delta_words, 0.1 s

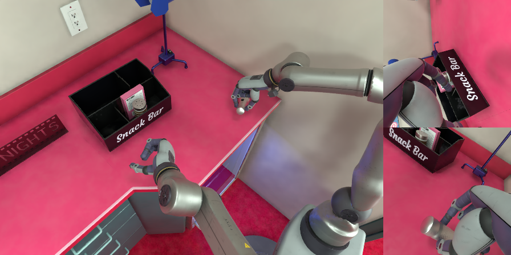R 216 762 600, -6 99 -16, -82 5 57, 3, tips 15 32 136, 24 71 138, 6 32 79, -11 28 70. L -125 680 340, -80 51 31, -44 -14 -89, 32, tips 16 -14 137, 26 -88 138, 5 -37 98, -11 -31 88. Camera 851, 3 84 55, 100 -3 0

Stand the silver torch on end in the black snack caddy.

R left 4 up 18 away 18 tipnear 3 cw 8 tipleft 2 close 3t503515496i499485495m500499501r500500500 L right 0 close 1t500500500i500500500m500500500r500500500
